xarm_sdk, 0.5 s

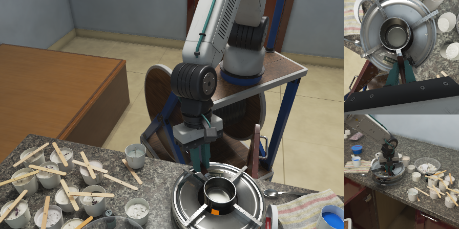R 613 -496 104, 25 -1 -97, -2 -100 0, 16. Camera 1007 -814 666, -67 40 -62, 50 86 0
arm.set_servo_cartesian([612.9, -496.3, 104.5, 179.8, -14.5, -1.3])
arm.set_gripper_position(124)

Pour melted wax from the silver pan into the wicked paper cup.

arm.set_servo_cartesian([612.4, -496.2, 100.9, 179.8, -14.6, -1.3])
arm.set_gripper_position(0)
